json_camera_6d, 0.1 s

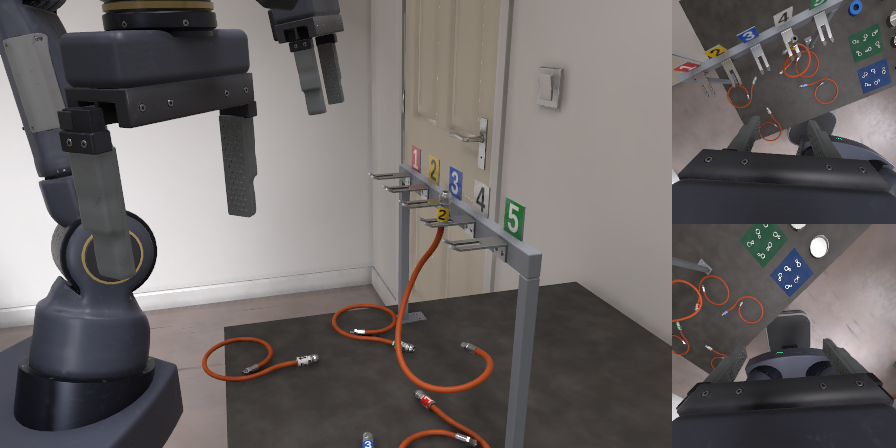R -99 0 364, 3 94 33, -45 31 -84, 110. L -13 -154 676, 19 93 32, -28 36 -89, 68. Camera 525, -3 -94 -33
{"right": {"position": [-0.099, 0.000, 0.364], "rotation": [0.891, 0.124, -0.437, -0.453, 0.306, -0.837], "gripper": 0.110}, "left": {"position": [-0.013, -0.154, 0.676], "rotation": [0.940, -0.083, -0.332, -0.282, 0.362, -0.889], "gripper": 0.068}}

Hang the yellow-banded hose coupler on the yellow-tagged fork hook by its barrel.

{"right": {"position": [-0.099, 0.000, 0.364], "rotation": [0.891, 0.124, -0.437, -0.453, 0.307, -0.837], "gripper": 0.110}, "left": {"position": [0.017, -0.130, 0.669], "rotation": [0.937, -0.235, -0.259, -0.156, 0.382, -0.911], "gripper": 0.057}}
